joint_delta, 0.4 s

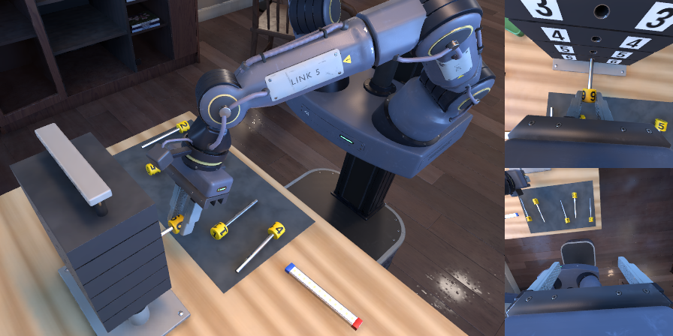R joints -15 15 16 60 -23 114 23, 407 -182 415, 0 0 -100, 0 -100 0, 110. L joints -12 55 7 63 -40 51 35, 680 82 89, 39 1 -92, 2 -100 0, 24. Torso joints 446. Camera 866 430 601, -50 -51 -70, -75 66 6

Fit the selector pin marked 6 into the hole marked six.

L508569512362516550441477
